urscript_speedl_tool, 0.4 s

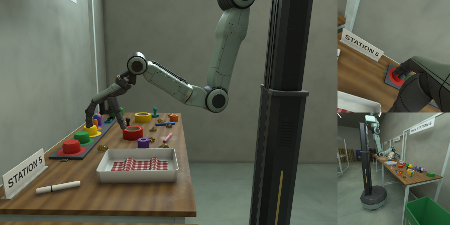R -239 248 893, 0 100 0, -98 0 20, 115, tips 19 -13 147, 30 124 149, 8 126 150, -13 48 80. Base. Camera 1246, 0 22 98, 100 -1 0

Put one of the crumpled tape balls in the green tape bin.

speedl(in_tool([-0.163, 0.116, 0.067, 0.01, 0.00, 0.72]), a=5)
rq_move(57)
set_thumb([0.001, 0.033, 0.001])
set_index([0.000, -0.037, 0.001])
set_middle([0.000, -0.036, 0.000])
set_ring([0.000, 0.000, 0.000])
set_base([0.000, 0.000, 0.000])
